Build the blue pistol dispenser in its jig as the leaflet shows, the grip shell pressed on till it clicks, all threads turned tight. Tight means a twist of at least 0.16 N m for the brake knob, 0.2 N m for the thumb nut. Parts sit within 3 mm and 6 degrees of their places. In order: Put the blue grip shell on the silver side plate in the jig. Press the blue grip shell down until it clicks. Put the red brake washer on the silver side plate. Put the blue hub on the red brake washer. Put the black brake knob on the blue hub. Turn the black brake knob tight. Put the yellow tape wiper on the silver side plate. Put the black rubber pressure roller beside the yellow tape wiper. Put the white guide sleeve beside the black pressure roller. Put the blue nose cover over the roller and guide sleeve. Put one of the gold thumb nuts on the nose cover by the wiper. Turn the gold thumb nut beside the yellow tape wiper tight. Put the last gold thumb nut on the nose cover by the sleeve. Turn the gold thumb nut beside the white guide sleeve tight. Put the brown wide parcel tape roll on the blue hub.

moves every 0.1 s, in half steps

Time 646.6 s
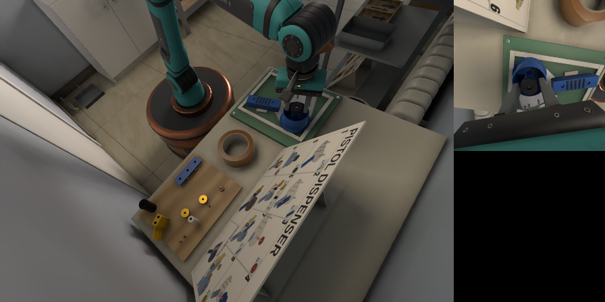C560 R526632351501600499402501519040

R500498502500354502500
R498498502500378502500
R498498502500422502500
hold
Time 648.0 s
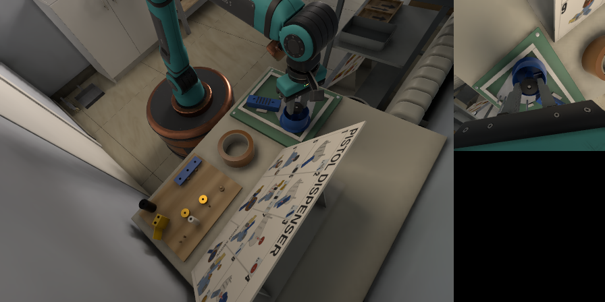C560 R526632352500600500407500464033

R498498502500640498500
R498498502500644498500
R498498502500644498500
R498498502500644498500
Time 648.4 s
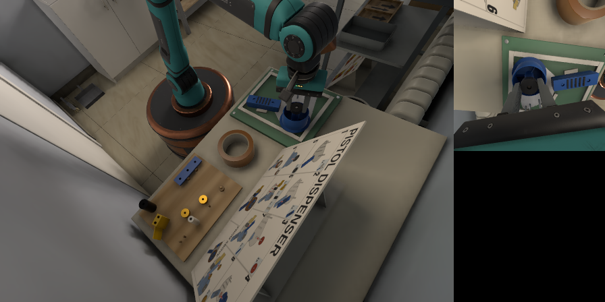C560 R526632352500600500409500542033

R498498502498644500500
R498498502498646500500
R498498502498646500500
R498498502498646498500
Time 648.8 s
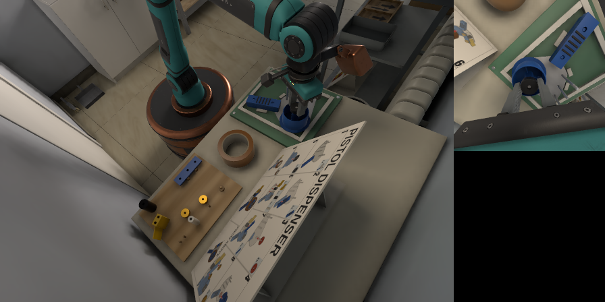C560 R526632352500600500468500595033

R498498502498644500500
R498498502498644500500
R498498502498638500500
R498498502498600500500
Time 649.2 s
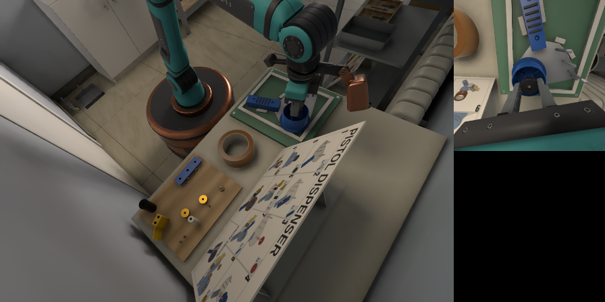C560 R526632352500600500547500588033

R498498502498556500500
hold
hold
hold
